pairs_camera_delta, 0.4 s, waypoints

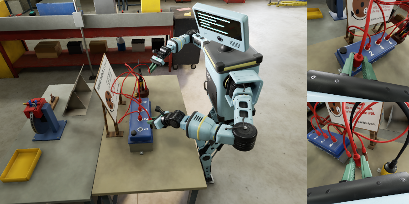R -25 -255 1589, -60 80 -8, -68 -46 57, 15. L -15 108 1138, -64 11 76, 62 -51 59, 23. Base. Camera 1083, -1 -77 -64

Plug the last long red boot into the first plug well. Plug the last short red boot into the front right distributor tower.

R: position x=-32 y=+57 z=+9 rotation rx=-5.7 ry=-3.5 rz=+5.2 grip=-15 | L: position x=-58 y=+14 z=+37 rotation rx=+4.8 ry=-5.0 rz=+4.3 grip=-21
